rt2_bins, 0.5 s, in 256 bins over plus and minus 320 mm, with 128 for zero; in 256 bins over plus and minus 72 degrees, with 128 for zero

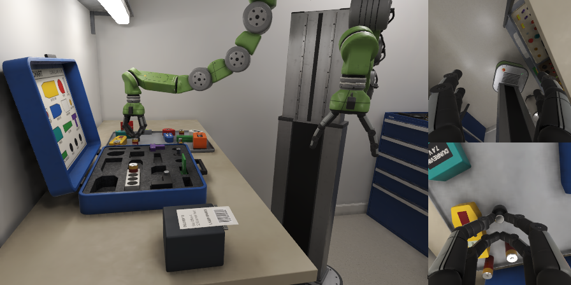R 315 -671 902, 1 0 -100, -54 84 0, 11, tips 18 -13 146, 18 14 146, -18 6 143, -18 -6 143. L 370 229 1026, 0 0 -100, 19 -98 0, 126, tips 18 74 147, 18 -74 147, -18 -74 147, -18 74 147. Base. Camera 1179 376 1225, -79 -55 -26, -58 82 3

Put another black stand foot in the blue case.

0 135 145 155 128 128 136 255 128 128 128 128 128 128 128 128 128 128 128 128 128 128 128 128 128 128 0 128 128 128 128 128 128 128 128 128 128 128 128 128 128 128
